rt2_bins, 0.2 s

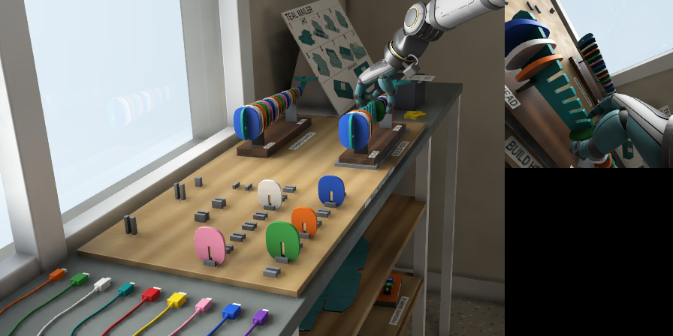R 534 -324 98, 0 -26 -96, 100 -2 1, 28, tips 13 11 104, 13 68 105, 5 37 67. Base. Camera 167 987 457, 43 -84 -34, -90 -43 -6

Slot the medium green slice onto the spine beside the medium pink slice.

0 128 139 154 128 128 128 155 128 126 128 128 130 128 128 127 127 128 128 128
